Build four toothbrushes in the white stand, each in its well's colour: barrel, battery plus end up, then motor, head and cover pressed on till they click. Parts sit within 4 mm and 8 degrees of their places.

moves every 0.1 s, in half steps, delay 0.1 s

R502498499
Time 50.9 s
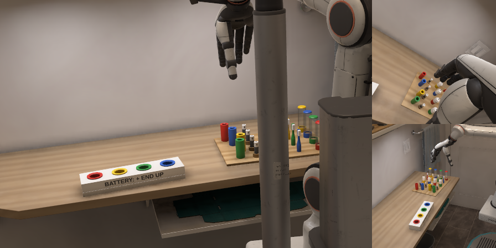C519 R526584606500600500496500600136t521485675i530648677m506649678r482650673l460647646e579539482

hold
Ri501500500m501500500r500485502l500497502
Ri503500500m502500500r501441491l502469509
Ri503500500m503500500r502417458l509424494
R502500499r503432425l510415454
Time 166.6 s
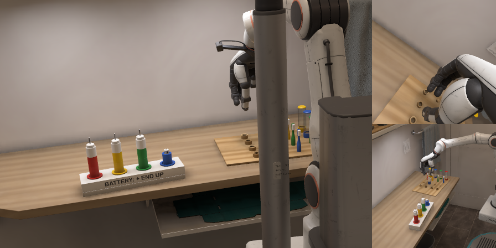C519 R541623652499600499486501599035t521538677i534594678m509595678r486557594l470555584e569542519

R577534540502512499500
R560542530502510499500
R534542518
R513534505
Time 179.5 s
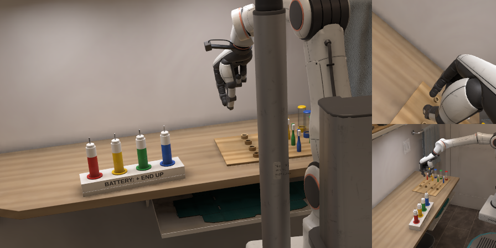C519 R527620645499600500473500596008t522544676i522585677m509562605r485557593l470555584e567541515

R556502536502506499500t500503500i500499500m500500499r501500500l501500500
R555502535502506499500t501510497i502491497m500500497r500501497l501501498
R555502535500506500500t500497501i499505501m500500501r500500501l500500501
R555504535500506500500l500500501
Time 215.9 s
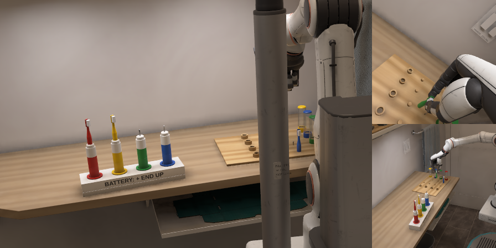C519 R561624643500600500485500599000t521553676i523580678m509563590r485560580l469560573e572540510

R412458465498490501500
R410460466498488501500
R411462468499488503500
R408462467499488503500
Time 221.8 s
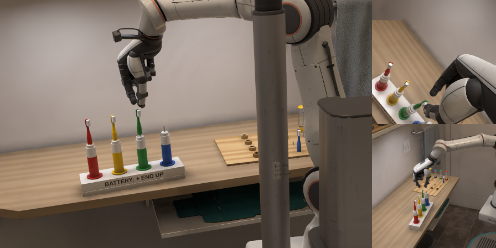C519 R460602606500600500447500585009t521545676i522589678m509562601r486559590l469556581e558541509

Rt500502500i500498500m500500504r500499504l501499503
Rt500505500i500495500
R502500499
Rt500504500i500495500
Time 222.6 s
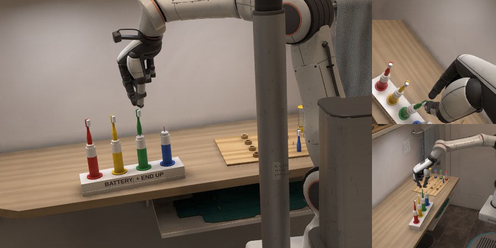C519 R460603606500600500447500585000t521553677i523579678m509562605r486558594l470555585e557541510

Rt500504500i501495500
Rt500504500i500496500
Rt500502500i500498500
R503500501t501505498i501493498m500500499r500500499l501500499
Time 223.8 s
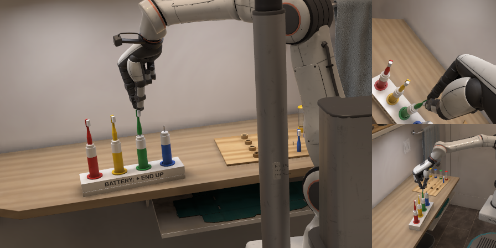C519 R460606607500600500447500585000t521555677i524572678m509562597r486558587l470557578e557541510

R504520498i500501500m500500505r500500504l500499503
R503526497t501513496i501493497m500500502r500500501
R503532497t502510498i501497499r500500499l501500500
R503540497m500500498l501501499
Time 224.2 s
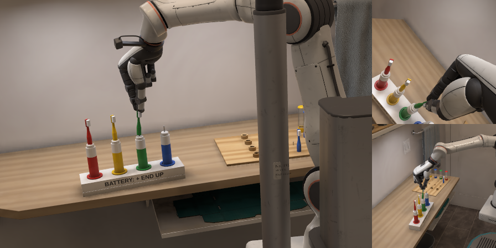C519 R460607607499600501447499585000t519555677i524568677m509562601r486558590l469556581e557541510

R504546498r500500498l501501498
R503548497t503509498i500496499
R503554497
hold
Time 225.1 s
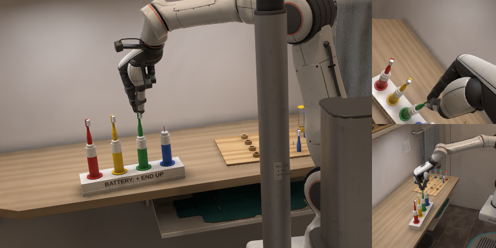C519 R460608607499600502447498584000t517560676i524572678m509562599r486558588l470557579e557541510

R503502501t500499500i500501500
R503486501t500501500i500501500
R510472502t499500500
R521462504500502500500t501498500i499504500m500500501r500500501l500500501
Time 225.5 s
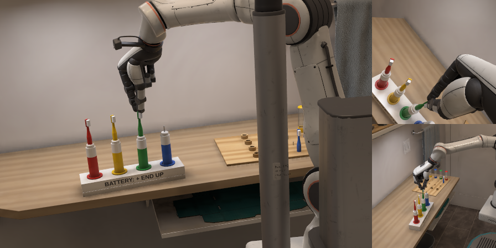C519 R460607607500600500447500585000t517558676i524572678m509562599r486558588l470557579e557541510

R548464509500506500500t503492500i499509500m500500503r500500503l500500502
R573472516500508500500t504487500i498514500m500500504
R594486519500510500500t503489500r500500503l500500502
R602500522500512500500t502494500i499507500m500500503r500500503l500500502
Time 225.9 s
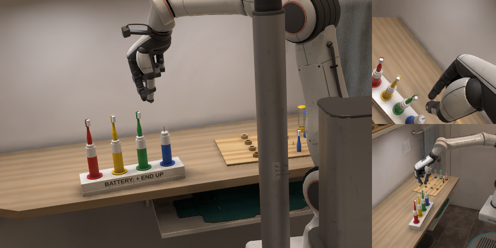C519 R472599610500600500451500587003t520548676i522584678m509562603r486558591l470557581e563539506

R606510522500512500500
R605514523500512500500l500499502
R605518523501512497500
R605522523501512497500l501499501
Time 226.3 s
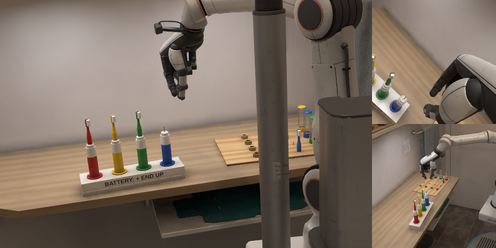C519 R495602615499600500459500591009t521545676i522587678m509562605r486558593l469556584e570538499

R606524522499512498500
R606524522499512498500
R604526521501512497500
R605526523501514497500
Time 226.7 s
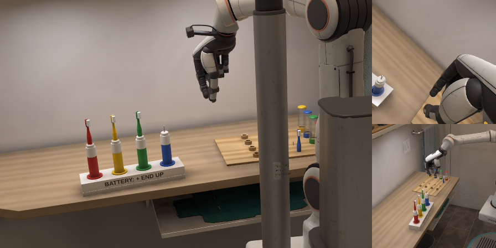C519 R517607620499600500467500594009t521545676i522587678m509562605r486558593l470555584e573538494

R602528522499514498500
R602528522501512497500
R602528522501512497500
R602530522501512497500
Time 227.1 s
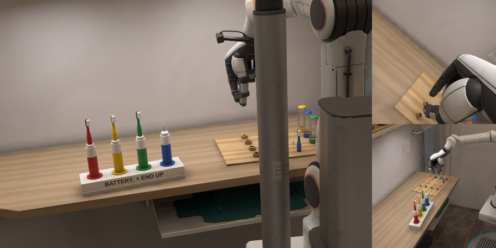C519 R540613625499600500476500597009t521545676i522588678m509562605r486558593l470555584e573538494

R600534523501512497500
R599536521501512497500
R599542521499512498500
R595544521499510498500
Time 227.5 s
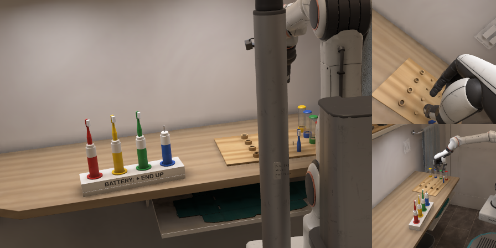C519 R559620630500600500484500599009t521545676i522588678m509562605r486558593l470555584e573538496

R585550519501510497500
R568552515502508499500
R543550509501506497500
R519540503
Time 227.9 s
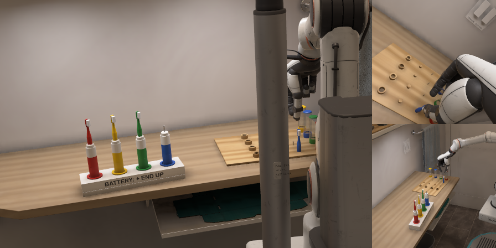C519 R578631634499600499491501600009t521545676i522588678m509562605r486558593l470555584e574539503

R504520498
R499504498502500499500
hold
hold
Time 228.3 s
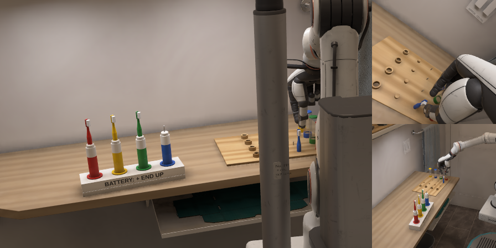C519 R580636635500600500492500600009t521545676i522588678m509562605r486558593l470555584e574539505

hold
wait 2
R497500499
hold
hold
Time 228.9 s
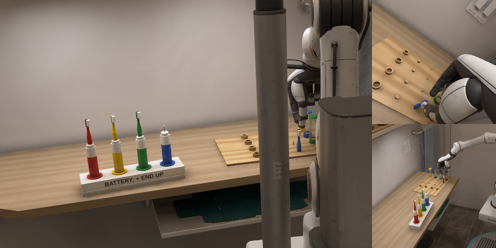C519 R580636635500600500492500600009t521545676i522588678m509562605r486558593l470555584e574539505

hold
R502508499
R504518500
R504526500
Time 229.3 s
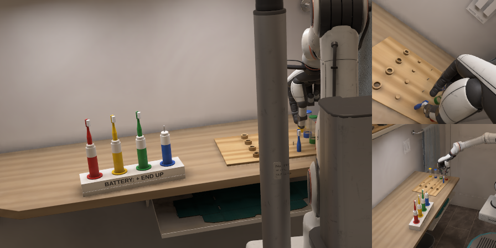C519 R580637635500600500492500600009t521545676i522588678m509562605r486558593l470555584e574539506

R502528499t500502500i500498500
R499526498t500505500i500496500
R499518498
Rt500504500i500496500
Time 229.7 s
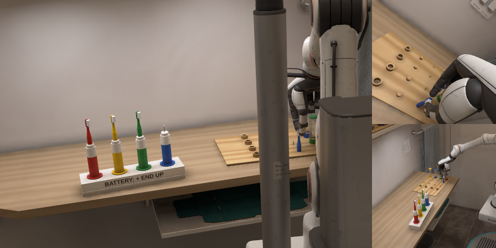C519 R580643635500600500492500600006t521547676i522586678m509562605r486558593l470555584e575539508

R502500499t500504500i500496500
Rt500504500i500496500
Rt500501500i500498500
R499500498t501504498i501495498m500500499r500500499l500500499
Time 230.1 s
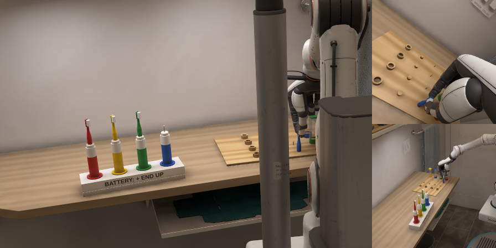C519 R580644635500600500492500600000t521551677i522582678m509562605r486558593l470555584e575539509

Rt501510496i502490496m500500495r500500496l500501497
Rt501515495i502486495l501500496
Rt501514496i502487496m500500495r500500496l501501496
R501496497m500500496r500500496l501501496
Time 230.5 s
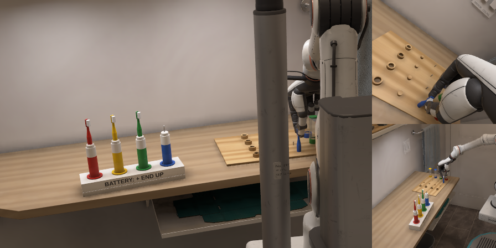C519 R580644635500600500492500600000t521552676i523580678m509562601r486557590l470556581e575539509

R501480497m500500496r500500496
R499462498m500500496r499501496l500501497
R486444498500498500500m500500496r499501496l500501497
R468438492500496500500m500500496r500501496l500501497
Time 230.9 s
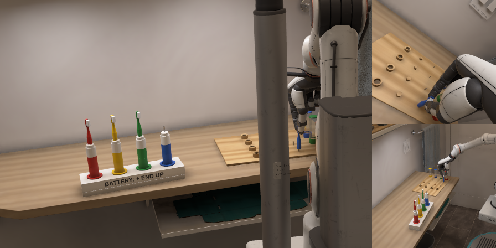C519 R580640635500600500492500600000t521552676i523580678m509562596r486558585l470557577e574539507

R445436485500494500500t502513496m500500496r500501496l500501497
R426438481500492500500m500500496
R414444479500490500500m500501497r499502498l500501498
R411450478498490501500
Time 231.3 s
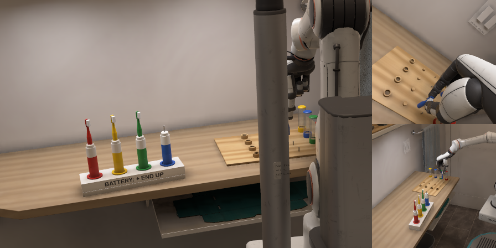C519 R568627633500600501488499599000t521552676i523580678m510563591r486559581l469559573e573538499

R406452476498488501500
R406454476498488501500
R406454476499488503500
R407458478499490503500
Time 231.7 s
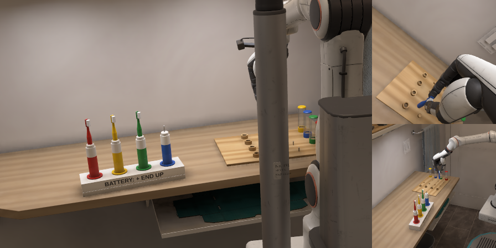C519 R548616628501600500480500598000t521552676i523580678m510564590r486560580l469559572e573538494

R404460477499490503500
R404462477499488503500
R406462476499488503500
R406462476499488503500
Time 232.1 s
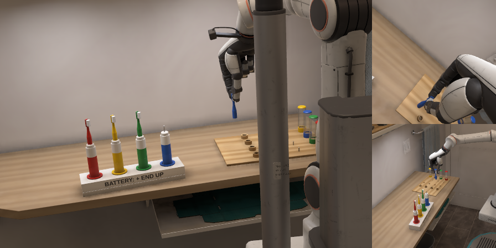C519 R527608623501600500472500596000t521552676i523580678m510564590r486560580l469559572e573538494

R404464477501488502500
R404468477499488503500
R401472474499488503500
R402476476499488503500
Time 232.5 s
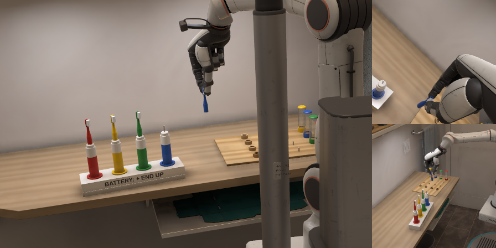C519 R506600618501600500464500593000t521552676i523580678m510564590r486560580l469559572e571538497

R403484475499490503500
R407494478499490503500
R428512482501490502500
R455528487
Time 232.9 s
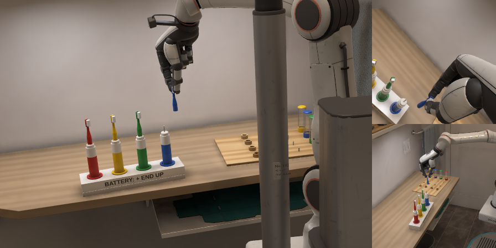C519 R482597612501600500456500590000t521552676i523580678m510564590r486560580l469559572e565539504

R479534492499496503500
R495532498
R502520499
hold
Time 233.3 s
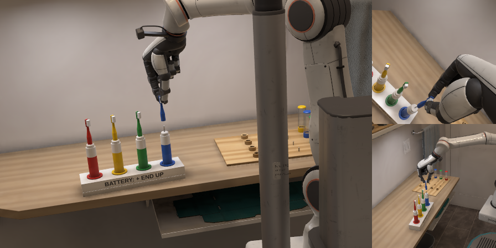C519 R477604611501600500453501588000t521552676i523580678m510564590r486560580l469559572e564539505

hold
hold
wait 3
R504498500
hold
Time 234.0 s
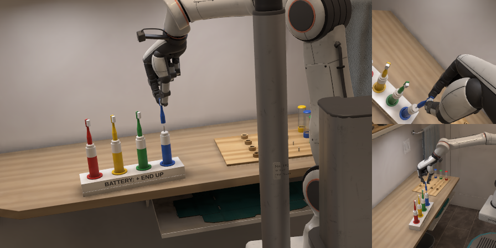C519 R477604611500600500453500589000t521552676i523580678m510564590r486560580l469559572e564539505

hold
R504498498
hold
R504502498503500501500t503520493i504481492r500501500
R505506498506500504500t503522492i504478491
R506510495t503523492i503477491r500501499
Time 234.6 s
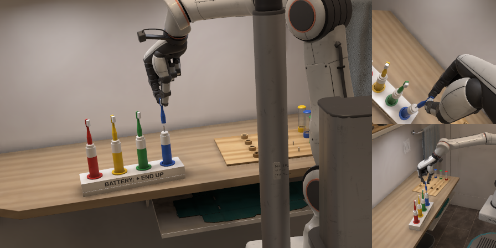C519 R478605611500600501453499589000t521552676i523580678m510564590r486560580l469559572e565539504

R505512496m500500499
R502514499501500502500
R502514499
R504514498
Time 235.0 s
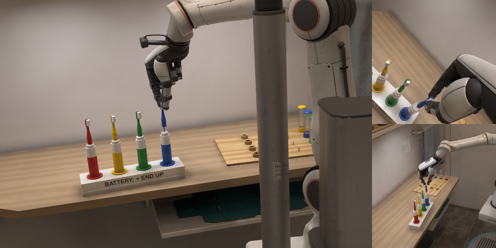C519 R478608611498600503453497588000t521553676i523580678m510564589r486561579l469559572e566539503

R504518498
R504518498
R502510499
hold
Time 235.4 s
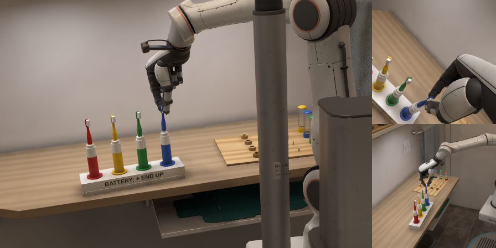C519 R478610611498600503453496588000t521553676i523579678m510564589r486561579l469559572e566539503

hold
R502502499t502512496i502488496
R504498498t501500500i500499500
R504498498t500499500i500501500
R502498499t500499500i500501500
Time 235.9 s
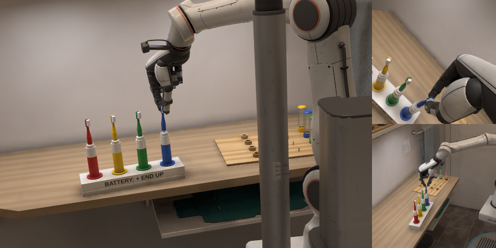C519 R478610611498600503453496588000t521552676i523580678m510564589r486561579l469559572e566539503

Rt500499500i500502500
R502496499t500498500i499503500
R504482498t500495500i499506500m500499506r500498505l501498505
R502468499t500495500l500498505
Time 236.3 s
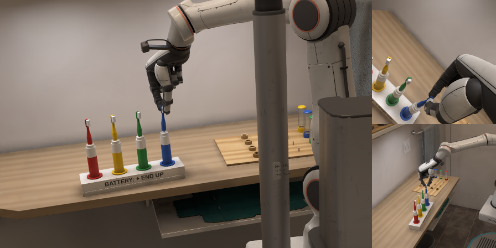C519 R478610611498600503453497588002t521549676i523583678m510564589r486561579l469559572e566539503

R502464499t500497500m499499511r500496506l501498508
R502468499m499500506r500498507l501498506
R504480498m499501505r500499506l500500504
Rm500500503r500501505l500500502
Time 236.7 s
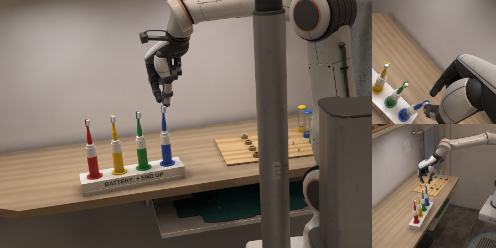C519 R478603611498600503454497588009t521545676i522588678m509562599r486557587l469556580e566539503

Rm500500503r500500503l501500502
Rm500500503r500500503l501500502
Rt500502500i500497500m500500503l501499502
Rt500504500i500495500
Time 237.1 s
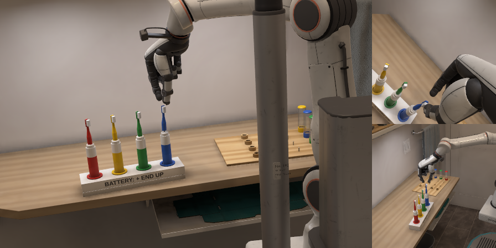C519 R478603611498600503453496588009t521545676i522588678m509562603r486557593l470556583e566539503

R503500501t500504500i500495500
R503502503t500504500i501494500
R503504503t500504500i501494500
R504504500i501494500
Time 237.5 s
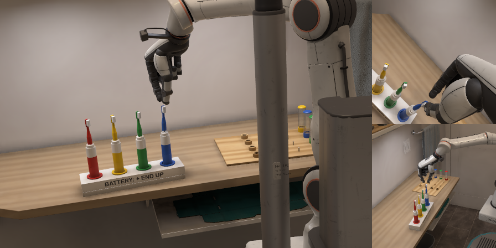C519 R478603611498600503453497588001t521549676i522582678m509562605r486557594l470555585e566539503

R504504500t500504500i500494500
R503504501t500504500i500495500
R503504501t500504500
R502508499t500504500
